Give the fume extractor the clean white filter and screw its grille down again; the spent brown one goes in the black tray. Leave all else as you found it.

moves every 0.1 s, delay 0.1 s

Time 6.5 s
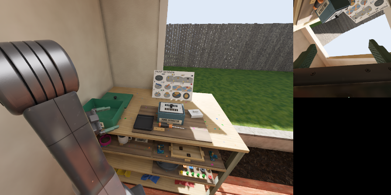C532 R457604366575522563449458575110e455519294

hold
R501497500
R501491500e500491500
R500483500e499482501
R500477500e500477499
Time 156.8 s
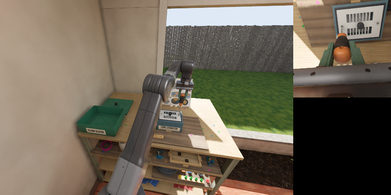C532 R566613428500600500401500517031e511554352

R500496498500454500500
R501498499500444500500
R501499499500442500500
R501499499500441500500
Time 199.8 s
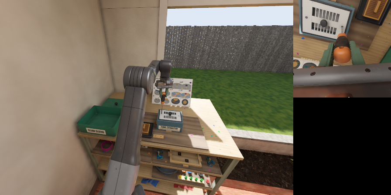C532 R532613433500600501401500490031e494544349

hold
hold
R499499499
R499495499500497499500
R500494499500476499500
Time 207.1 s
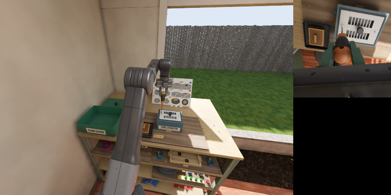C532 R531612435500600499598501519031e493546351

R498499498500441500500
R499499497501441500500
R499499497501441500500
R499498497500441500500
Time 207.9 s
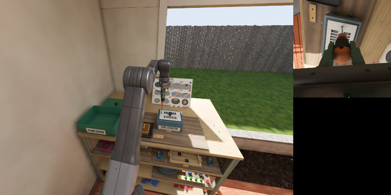C532 R530613434500600499487501599031e493545350

R499501500501546500500
R500501500500557500500
R500501500500560500500
R500501500500560500500
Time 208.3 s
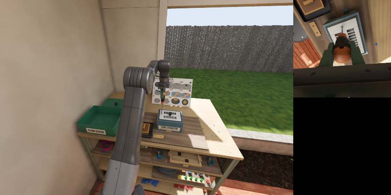C532 R531614435500600499550500586031e493545350

R500501500500560500500
R501501499500560500500
R501501499501560500500
R501501498501560500500
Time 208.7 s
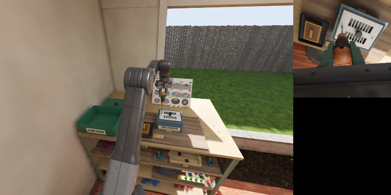C532 R531614435500600499599500517031e493546351

R501501499501560500500
R501501498501560501500
R501501498501560500500
R500501498500560500500
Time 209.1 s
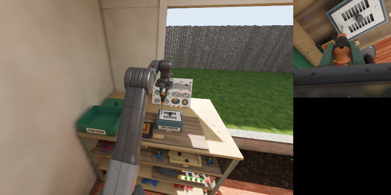C532 R532614435500600500576500435031e494546351

R500501498500560500500
R499501497501560500500
R499501497501560500500
R499501498501559500500
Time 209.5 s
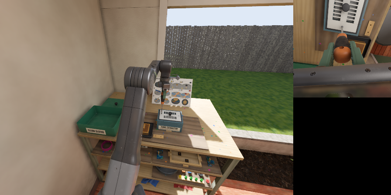C532 R532614434500600500499500400031e494545350

R499501498500559500500
R498501498500560500500
R498501498501560500500
R497501498501560500500
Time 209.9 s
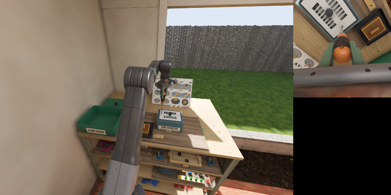C532 R532614433500600500423500436031e494545350

R498501498500556500500
R498501499500536500500
hold
hold
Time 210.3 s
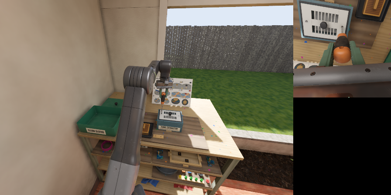C532 R531614433500600500400500493031e493544349

R499501498
hold
R499498498500501500500
R499495499500497500500
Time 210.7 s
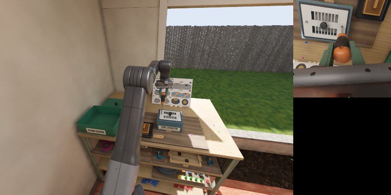C532 R531614433500600500400500495031e493544349

R500494499500476500500
R501496498500454500500
R501498499500444500500
R501499500501441500500
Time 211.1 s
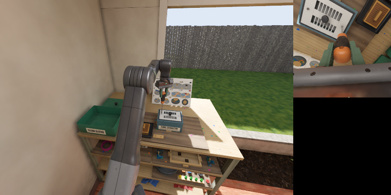C532 R532612433500600500408500462031e493544349

R500499500501441500500
R500498499500441500500
R500498500500441500500
R500499501500441500500
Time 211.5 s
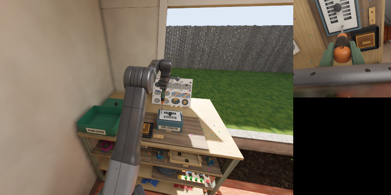C532 R532612434500600500481500402031e494544349

R499499500500441500500
R498499500500441500500
R498499500500441500500
R498499500500441500500
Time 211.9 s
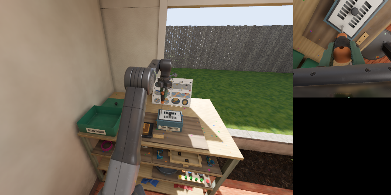C532 R532612435499600500563500422031e494545350

R498499499500441500500
R498499498500442500500
R498498498500442500500
R498498498501441500500
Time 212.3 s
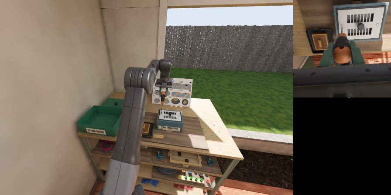C532 R531613435499600499599501487031e494546351

R498499498501441500500
R498499498500441500500
R499499498500441500500
R499499497500441500500
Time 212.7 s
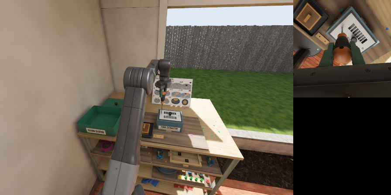C532 R530612435500600499566501575031e493545350

R499498496500441500500
R499499497500445500500
R500503498500465500500
R500506498501491500500
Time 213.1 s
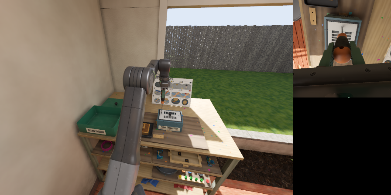C532 R530613434500600499491501600031e493545350

R500504499501522500500
R499502500500546500500
R499502501500557500500
R500502500500560500500
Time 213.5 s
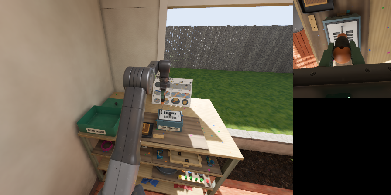C532 R531614434500600499530501595031e493545350

R500502500500560500500
R501502500500560501500
R501502499500560500500
R501502499501560500500
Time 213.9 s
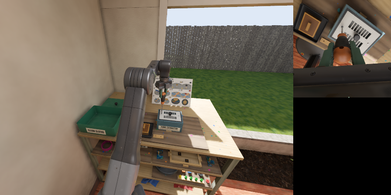C532 R531614435500600499592501538031e493546351

R500502499501560500500
R501502499500560500500
R501502499500560500500
R500502498501560500500
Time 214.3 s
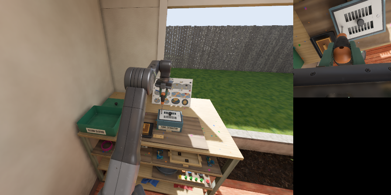C532 R532614435500600499593500464031e494546351

R500502498501560500500
R500502498501560500500
R500502498501560500500
R499502497501560500500
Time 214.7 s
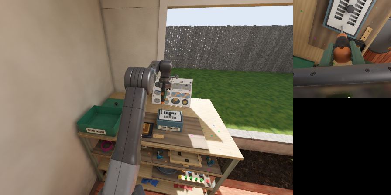C532 R532614434500600500521500402031e494545350

R499502498501560500500
R499502498500560500500
R498502498500560500500
R498502498500560499500
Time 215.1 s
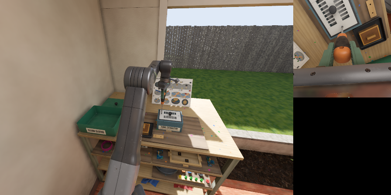C532 R532614434500600500448500415031e494545350

R498502498500560499500
R498501498500556500500
R498498498500536500500
R499495498500510499500
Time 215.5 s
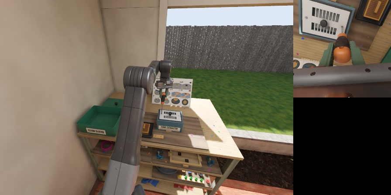C532 R531614433500600500401500489031e494544349

R500494499500479499500
R501496499501455500500
R501498499500444500500
R501498499500441500500
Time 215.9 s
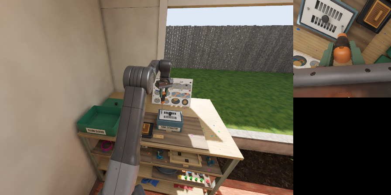C532 R532613433500600501412501452031e493544349

R500499500500441500500
R500499500500441500500
R499499500500441500500
R499498500500441500500
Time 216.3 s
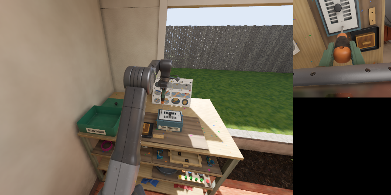C532 R532613434500600500481500402031e494544349

R499499500500441500500
R499499500500441500500
R499499500500441500500
R498499500500442500500
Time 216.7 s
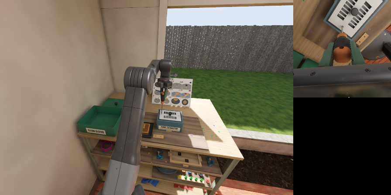C532 R532613434500600500563500422031e494545350

R498499499500442500500
R498499499500441500500
R498498499500441500500
R498499498500441500500
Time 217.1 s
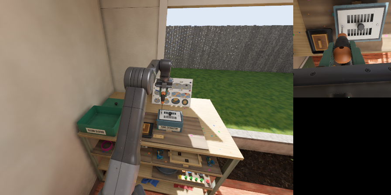C532 R531613435499600500599501486031e494545350

R498499498500441500500
R498498497500441500500
R498498497500441500500
R499499497500441500500
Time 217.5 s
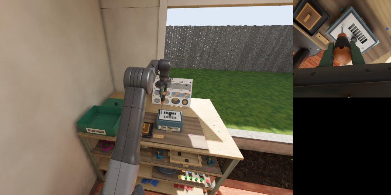C532 R531613434500600499566501575031e493545350

R499499497500441500500
R499499497501445500500
R499498497501465500500
R500499498
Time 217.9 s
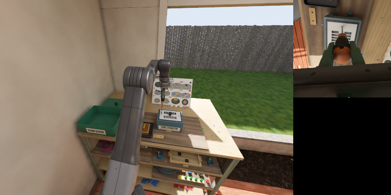C532 R530613434500600500491500600031e493545350

R500499499500498500500
hold
hold
R500502498
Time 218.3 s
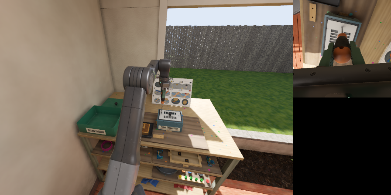C532 R530613434500600499486501599031e493545350

R500505498500504500500
R499504499500524500500
R499502500500546500500
R499502500500557500500
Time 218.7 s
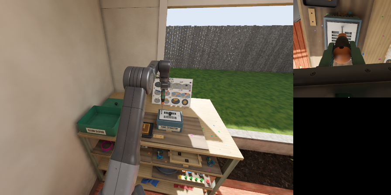C532 R531614434500600500510500599031e493545350

R500502500500559500500
R500502500500560500500
R501502500500560500500
R501502500500559500500
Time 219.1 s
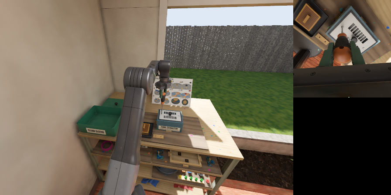C532 R531614435500600499576500565031e493545351

R501502499500559500500
R501502499501560500500
R501502498501560500500
R500502498501560500500
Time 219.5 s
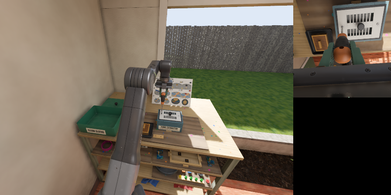C532 R532614435500600500596500474031e494546351

R500502498500560500500
R500502498500559500500
R500502498501559500500
R500502497501560500500
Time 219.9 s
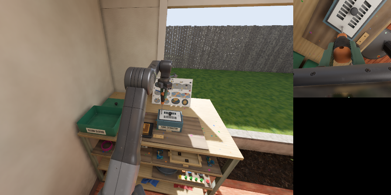C532 R532614434500600500542500409031e494546351

R499502498501560500500
R499502498500560500500
R498502498500560500500
R498502497500559499500
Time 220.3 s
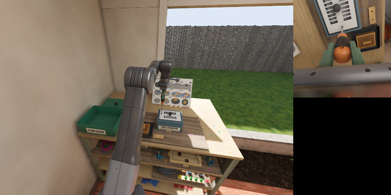C532 R532614434500600500457500410031e494545350

R498502497500559499500
R498502498500560500500
R498501498500556500500
R498498498500535499500
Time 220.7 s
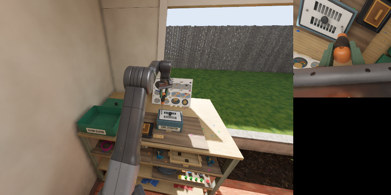C532 R532614433500600500403500474031e494544349

R498495498500510499500
R500494499500479500500
R501496499500454500500
R501498499500443500500
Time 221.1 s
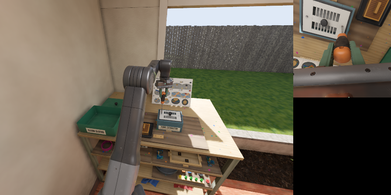C532 R532613433500600500404500471031e493544349

R500498499500442500500
R500499500500442500500
R500499500500441500500
R500499500500441501500
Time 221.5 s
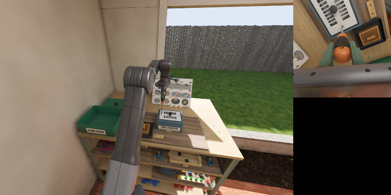C532 R532613434500600500459500409031e493544349

R500499500500441501500
R500499500500441500500
R499499500501441500500
R498499500500441500500
